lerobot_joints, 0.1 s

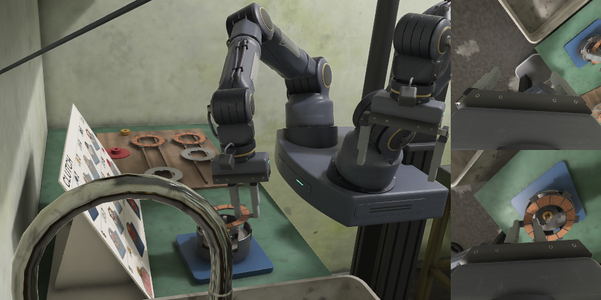R joints -40 74 19 59 -22 69 -1, 385 253 117, -17 9 -98, 88 -44 -20, 27. L joints 9 -28 -24 119 -28 77 18, 178 422 280, 0 0 -100, 71 -70 0, 110. Torso joints 533. Base. Camera 708 1115 611, -28 -89 -37, -96 28 6
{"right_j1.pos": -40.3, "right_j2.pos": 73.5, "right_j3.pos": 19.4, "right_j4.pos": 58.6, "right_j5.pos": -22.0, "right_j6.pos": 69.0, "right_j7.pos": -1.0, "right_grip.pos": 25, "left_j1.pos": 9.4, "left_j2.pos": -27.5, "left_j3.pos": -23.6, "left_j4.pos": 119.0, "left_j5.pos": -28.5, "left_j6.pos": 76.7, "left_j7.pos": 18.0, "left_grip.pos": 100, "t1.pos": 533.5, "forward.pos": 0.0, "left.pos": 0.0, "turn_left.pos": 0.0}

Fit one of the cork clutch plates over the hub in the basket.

{"right_j1.pos": -40.0, "right_j2.pos": 74.6, "right_j3.pos": 18.9, "right_j4.pos": 59.5, "right_j5.pos": -22.4, "right_j6.pos": 67.0, "right_j7.pos": -1.1, "right_grip.pos": 0, "left_j1.pos": 9.4, "left_j2.pos": -27.5, "left_j3.pos": -23.5, "left_j4.pos": 119.0, "left_j5.pos": -28.5, "left_j6.pos": 76.7, "left_j7.pos": 18.0, "left_grip.pos": 100, "t1.pos": 533.5, "forward.pos": 0.0, "left.pos": 0.0, "turn_left.pos": 0.0}
